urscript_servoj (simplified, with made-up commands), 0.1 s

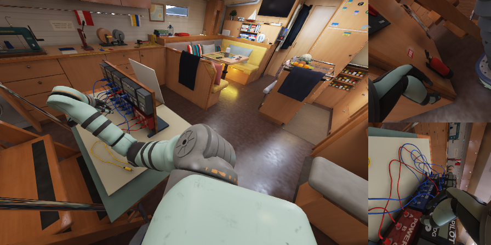R joints 46 16 11 92 8 -136 44, 517 -438 1038, -38 -55 -75, 82 -58 1, 10, tips 13 23 104, 13 56 105, 6 36 62. L joints -27 31 -23 75 5 3 16, 131 339 538, 0 0 -100, -99 17 0, 13, tips 13 -22 105, 13 -57 105, 5 -37 62. Torso joints 279. Base. Head -72 40. Camera 63 -81 1415, 17 -73 -66, -95 -30 8
right: servoj([0.8069, 0.2875, 0.1995, 1.5984, 0.1404, -2.3772, 0.7622])
right: rq_move(222)
right: set_thumb([0.013, 0.023, 0.104])
right: set_index([0.013, 0.056, 0.105])
right: set_middle([0.006, 0.036, 0.062])
left: servoj([-0.4734, 0.5368, -0.4075, 1.3057, 0.0955, 0.0521, 0.2875])
left: rq_move(215)
left: set_thumb([0.013, -0.022, 0.105])
left: set_index([0.013, -0.057, 0.105])
left: set_middle([0.005, -0.037, 0.062])
set_torso([0.279])
set_base([0.000, 0.000, 0.0000])
set_head([-1.2642, 0.7026])

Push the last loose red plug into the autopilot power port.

right: servoj([0.7209, 0.1846, 0.2041, 1.7503, 0.0916, -2.5118, 0.8338])
right: set_middle([0.006, 0.036, 0.063])
left: servoj([-0.4715, 0.5357, -0.4084, 1.3010, 0.0948, 0.0547, 0.2868])
left: set_thumb([0.013, -0.021, 0.105])
left: set_middle([0.005, -0.037, 0.063])
set_base([0.000, 0.000, 0.0001])
